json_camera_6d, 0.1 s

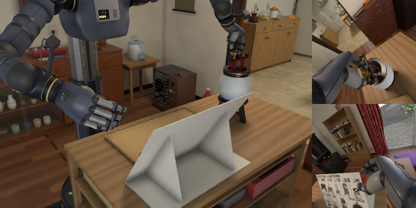R -97 9 685, 73 25 64, 56 34 -76, 34, tips 15 23 125, 21 71 125, 4 71 125, -12 72 122, -28 74 109. L 341 -224 1212, -1 91 41, -77 25 -58, 21, tips 15 -28 124, 24 -65 126, 7 -64 126, -10 -40 66, -21 -39 60. Base. Camera 618, 1 -91 -41
{"right": {"position": [-0.097, 0.009, 0.685], "rotation": [0.404, -0.908, -0.110, 0.557, 0.339, -0.758], "gripper": 0.034, "thumb": [0.015, 0.023, 0.125], "index": [0.021, 0.071, 0.125], "middle": [0.004, 0.071, 0.125], "ring": [-0.012, 0.072, 0.122], "little": [-0.028, 0.074, 0.109]}, "left": {"position": [0.341, -0.224, 1.212], "rotation": [0.638, 0.327, -0.698, -0.770, 0.255, -0.584], "gripper": 0.021, "thumb": [0.015, -0.028, 0.124], "index": [0.024, -0.065, 0.126], "middle": [0.007, -0.064, 0.126], "ring": [-0.010, -0.040, 0.066], "little": [-0.021, -0.039, 0.060]}, "base": [0.000, 0.000, 0.000]}

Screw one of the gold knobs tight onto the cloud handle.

{"right": {"position": [-0.097, 0.009, 0.685], "rotation": [0.404, -0.908, -0.110, 0.557, 0.339, -0.758], "gripper": 0.034, "thumb": [0.015, 0.022, 0.125], "index": [0.021, 0.071, 0.125], "middle": [0.004, 0.071, 0.125], "ring": [-0.012, 0.072, 0.122], "little": [-0.027, 0.074, 0.109]}, "left": {"position": [0.341, -0.224, 1.212], "rotation": [0.638, 0.326, -0.698, -0.770, 0.255, -0.585], "gripper": 0.004, "thumb": [0.015, -0.031, 0.124], "index": [0.024, -0.059, 0.126], "middle": [0.007, -0.058, 0.126], "ring": [-0.010, -0.040, 0.066], "little": [-0.021, -0.039, 0.060]}, "base": [0.000, 0.000, 0.000]}
